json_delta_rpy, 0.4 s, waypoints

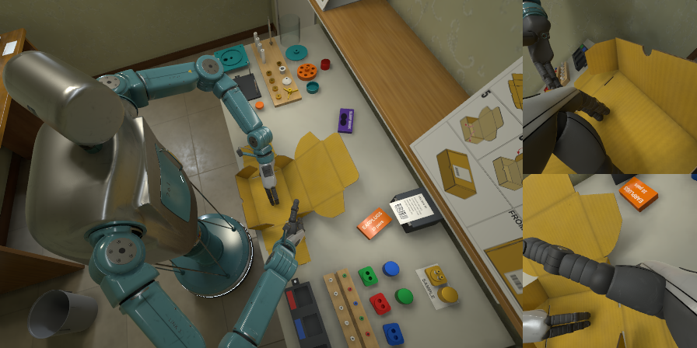R 423 -154 110, -20 89 -41, 73 -15 -67, 94, tips 116 11 65, 23 117 119, 4 124 122. L 415 3 15, 1 -3 -100, 2 100 -3, 96, tips 15 10 122, 21 -106 124, 4 -106 125. Base. Camera 388 -440 993, 1 47 -88, 96 -26 -13

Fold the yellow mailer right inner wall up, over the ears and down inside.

{"right": {"position": {"x": 4.1, "y": -12.7, "z": -1.0}, "rotation": {"roll": 0.3, "pitch": 0.5, "yaw": 0.8}, "grip": 0.99, "thumb": {"thumb_x": 0.3, "thumb_y": -0.1, "thumb_z": 0.2}, "index": {"index_x": 0.9, "index_y": 2.8, "index_z": -1.5}, "middle": {"middle_x": -0.2, "middle_y": 0.0, "middle_z": 0.1}}, "left": {"position": {"x": -0.4, "y": 2.3, "z": -9.9}, "rotation": {"roll": 1.5, "pitch": 0.7, "yaw": 0.5}, "thumb": {"thumb_x": 0.7, "thumb_y": -2.6, "thumb_z": 0.9}, "index": {"index_x": -0.1, "index_y": -0.1, "index_z": 0.3}, "middle": {"middle_x": -2.0, "middle_y": 0.1, "middle_z": 2.0}}}
